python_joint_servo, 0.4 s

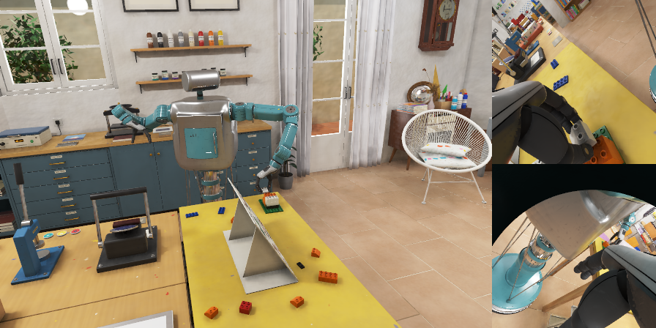R joints -54 41 89 136 129 -115 -74, 102 -398 291, 1 0 -100, 0 100 0, 96, tips 15 -12 123, 21 106 124, 4 106 125. L joints 82 87 -112 103 126 -37 -80, 346 395 77, 0 0 -100, -42 91 0, 27, tips 15 -26 124, 21 -67 125, 4 -67 125. Torso joints 336. Base. Camera 1879 525 756, -94 -14 -33, -13 99 -5
right.servo_j([-0.941, 0.710, 1.558, 2.377, 2.255, -2.008, -1.292])
right.gripper.move(0.096)
right.move_thumb(0.015, -0.012, 0.123)
right.move_index(0.021, 0.106, 0.124)
right.move_middle(0.004, 0.106, 0.125)
left.servo_j([1.438, 1.525, -1.963, 1.792, 2.207, -0.653, -1.400])
left.gripper.move(0.027)
left.move_thumb(0.015, -0.026, 0.124)
left.move_index(0.021, -0.067, 0.125)
left.move_middle(0.004, -0.067, 0.125)
torso.move(0.336)
base.move(0.000, 0.000, 0.000)

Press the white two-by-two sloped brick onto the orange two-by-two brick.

left.servo_j([1.416, 1.544, -1.961, 1.748, 2.276, -0.724, -1.563])
left.gripper.move(0.012)
left.move_thumb(0.017, -0.040, 0.121)
left.move_index(0.020, -0.058, 0.122)
left.move_middle(0.005, -0.061, 0.123)
